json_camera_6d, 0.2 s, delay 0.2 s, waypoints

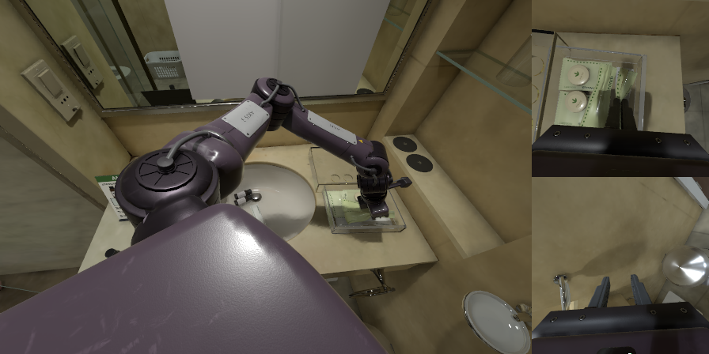R 345 496 383, 80 21 56, -49 77 40, 36. L 378 123 691, 42 55 72, 3 79 -61, 3. Base. Head 57 52. Camera 1494, 0 -61 -79
{"right": {"position": [0.345, 0.496, 0.383], "rotation": [0.352, 0.599, -0.719, -0.488, 0.773, 0.405], "gripper": 0.036}, "left": {"position": [0.378, 0.123, 0.691], "rotation": [0.907, -0.279, -0.315, 0.029, 0.788, -0.614], "gripper": 0.003}, "base": [0.000, 0.000, 0.000], "head": [0.993, 0.909]}

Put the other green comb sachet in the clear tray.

{"right": {"position": [0.345, 0.495, 0.383], "rotation": [0.353, 0.599, -0.719, -0.488, 0.773, 0.405], "gripper": 0.036}, "left": {"position": [0.395, 0.146, 0.722], "rotation": [0.908, -0.276, -0.315, 0.030, 0.794, -0.608], "gripper": 0.029}, "base": [0.000, 0.000, 0.000], "head": [0.993, 0.909]}
